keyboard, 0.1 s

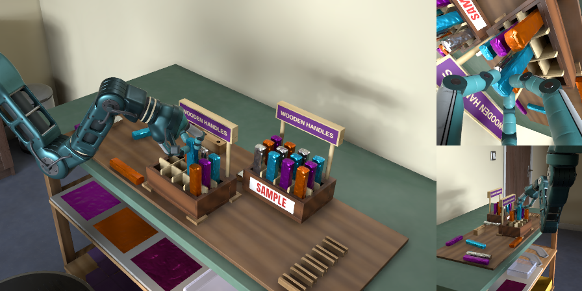R -62 646 989, 41 82 40, -90 29 33, 20, tips 0 -23 152, 8 4 150, -20 11 151. Base. Camera 834, 1 55 84, 100 -2 0

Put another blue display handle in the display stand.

> a1 f4 x15
